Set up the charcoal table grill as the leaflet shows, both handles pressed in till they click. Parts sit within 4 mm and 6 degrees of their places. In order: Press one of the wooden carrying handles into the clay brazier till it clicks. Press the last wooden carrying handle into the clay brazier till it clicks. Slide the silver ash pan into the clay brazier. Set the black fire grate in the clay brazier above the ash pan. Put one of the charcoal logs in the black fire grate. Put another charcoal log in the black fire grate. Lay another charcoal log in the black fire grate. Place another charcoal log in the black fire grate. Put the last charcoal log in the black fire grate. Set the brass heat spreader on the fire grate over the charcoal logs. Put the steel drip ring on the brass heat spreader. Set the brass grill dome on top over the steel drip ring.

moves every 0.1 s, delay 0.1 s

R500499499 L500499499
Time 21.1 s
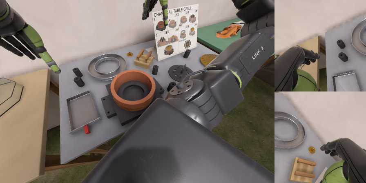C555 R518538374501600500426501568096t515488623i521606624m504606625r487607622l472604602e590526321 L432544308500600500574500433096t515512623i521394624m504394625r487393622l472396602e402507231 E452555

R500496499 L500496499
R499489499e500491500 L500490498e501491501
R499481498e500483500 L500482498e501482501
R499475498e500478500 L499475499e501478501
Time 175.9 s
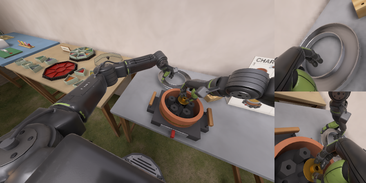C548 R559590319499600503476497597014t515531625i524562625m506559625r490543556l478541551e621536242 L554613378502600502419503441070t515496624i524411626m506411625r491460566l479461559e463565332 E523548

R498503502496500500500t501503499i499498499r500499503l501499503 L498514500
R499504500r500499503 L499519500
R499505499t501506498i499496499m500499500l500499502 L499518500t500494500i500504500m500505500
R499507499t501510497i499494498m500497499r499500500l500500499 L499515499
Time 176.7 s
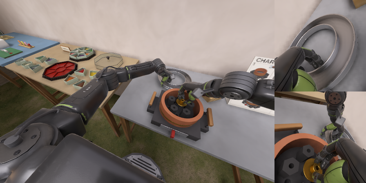C548 R558596320499600499476501597013t515532624i524562625m506558624r490543557l478541552e621538244 L554624379502600502419503441054t515487624i524418626m506418625r491460566l479461559e463571331 E523548

Rl500501499 Lt500496500i500505500m500505500
Rm500497499 Lt500496500i500505500m500505500
Rt501508498i499494499m500499500 Lt500501500i500505500m500505500
Li500505500m500505500
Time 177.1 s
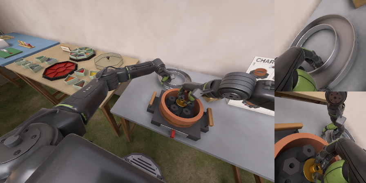C548 R558596320499600499476501597013t515532624i524562625m506558625r490543556l478542551e621538244 L554624379502600502419503441047t515485624i524423626m506424625r491460566l479461559e464571331 E523548

Rt502509497 Li500506500m500499500
Rt502509498i499494498m500498499 Lt501483498i499508499m500508498r500500499l500500499
Ri499495498 L498499499t503465491i498516496m500516494r500500497l500500497
Rt501508498m500499499 Lt505452483i497523493m499523492
Lt505454483i498524493m499522492r500500497
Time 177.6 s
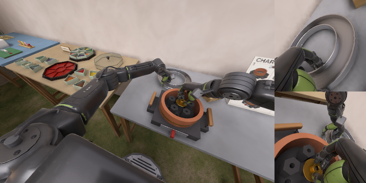C548 R558596320499600499476501597013t515532624i524562625m506558625r490543556l478542551e621538244 L554624379502600502419503441043t515483624i523426626m507426625r491460564l479461558e463571331 E523548

Rt501504499i499497499 Lt505453482i498526492m499524491r499500497l501499498
Rt501500500i500499500m500499500 Ll501499498
Rt500498500i500502500m500502500 L499498499r500500497l501499498
R499499499t500496500i500504500m500505500 Lr500499497l500500498
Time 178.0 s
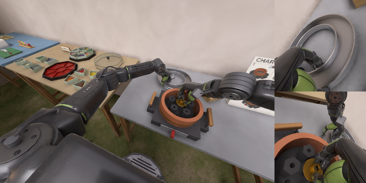C548 R558596320499600499476501597015t515530624i524562625m506558624r490543556l478542551e621538244 L554624379502600502419503441042t515483624i524426625m507426625r490460561l479460555e463571331 E523548

Rt500492500i500509500m500512501r500499502l500499501 L499498499500500499500
Ri500507500r500498505l501498505 Lr500499497l500500498
Rt500496500i500504500r500499504l500499503
Rr500497504l501498505
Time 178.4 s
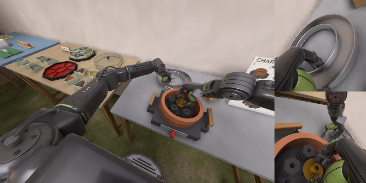C548 R558596320499600499476501597030t515524624i524570625m506568625r490542558l478541553e621538244 L554624378502600502420503441042t515483624i524426625m507426625r490459558l479460553e463571331 E523548

Rr500498504l501499504 L499497499t505453481r499499499l500499499
L499495499
L499491499
R499498499r500500502l500500501 L499486499
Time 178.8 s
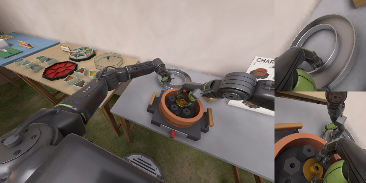C548 R558596320499600499476501597033t515523624i524570625m506570625r490540564l479539558e621538244 L554623378502600502420503441042t515483624i524426625m507426625r490458556l478459551e463570331 E523548

R499494499l500500501 L499479499
R499487499 L500469499
R503481496500502500500t500492500i500508500m500508500r500501501e500490495 L499459497501503499500e497480504
R512478492500504500500e503489487 L498451492501509498500e495478505
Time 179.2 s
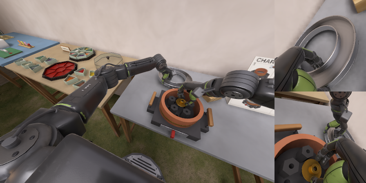C549 R559593319499600499476501597033t515523624i524571625m506570625r490540565l479539559e621536242 L553614378501600501419502441042t514482624i524425626m507425626r490458556l478459551e463564331 E523548

R524480487500507500500 L495449485501513498500e487481503
R536485482500510500500 L492453475501514498500e484484504
R544491478500511500500m500501500 L488461467501515498500e477490503
R547495477501511500500 L486467461501516498500e475494502
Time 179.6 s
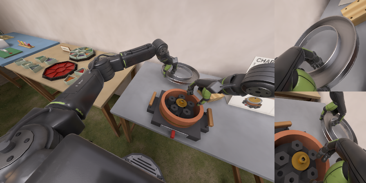C548 R572585313499600499488500599048t515515624i524578625m506578625r490540566l479539559e626535227 L551594370501600501410502457042t514481624i524425626m507425626r490458556l478459551e456557333 E523548

R547498478501511499500 L484474457501516498500t506455482m498526489r500499499l500499499e473495501
R547499478500511499500 L482480455501515498500
R546500478500511500500 L481485453500515499500
R546501479500512500500 L482489452499515498500
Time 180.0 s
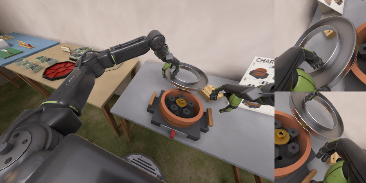C548 R593585304499600501505499600049t515515624i524578625m506578625r490540566l479539559e628542208 L544584352502600502402502480042t514482624i524425626m506425626r490457555l478458551e445555334 E523548

R547502478500512499500 L482494452499515498500
R546502478500511499500 L482497453500515498500
R546503479500511499500 L483502457500513498500e483506497
R547503479500512499500e495510474 L486505463499511498500e486506498
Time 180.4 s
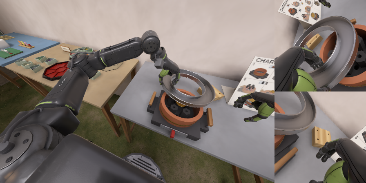C548 R615587294499600501523499597049t515515624i524578625m506578625r490540566l479539559e627548194 L536583331502600501400502503042t514482624i524425626m506425626r490457555l478458551e438557333 E523548

R546504479501511499500 L490508474499509498500e490507498
R547505478500511500500 L494509484499506498500e494510498
R547503478500512500500e494508483 L497504492499503498500e495506499
R547506478500512499500 Lt508455482e496505499
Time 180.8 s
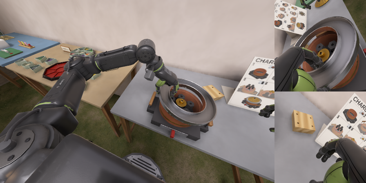C548 R636590284499600502540499592049t515515624i524578625m506578625r490540566l479539559e624553184 L533587322502600500401502514042t514482624i524425626m506425626r490457555l478458551e435560333 E523548

R546506478500511499500e495509488 L498499499499500497500
R546504479501511499500 Le497501499
R546506478501512499500e497505494
R546505479501512499500e499503497 L499496500500500497500
